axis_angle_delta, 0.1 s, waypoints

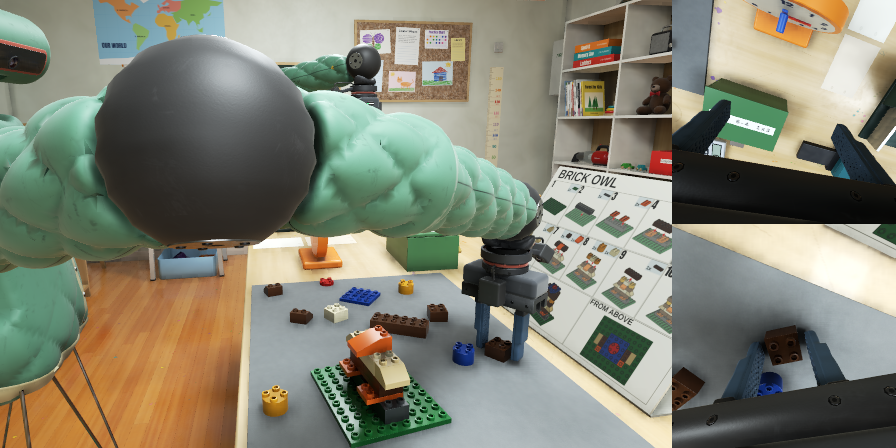R 845 -345 26, 0 0 -100, 48 -88 0, 45. L 823 251 295, 0 0 -100, 0 100 0, 110. Camera 446 -894 358, 25 94 -22, 97 -26 -1

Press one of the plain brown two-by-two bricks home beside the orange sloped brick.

right position: 0.1 0.0 0.1; rotation: 0.07 0.21 -0.98 0.2; gripper: 0.0
left position: 0.0 0.0 0.0
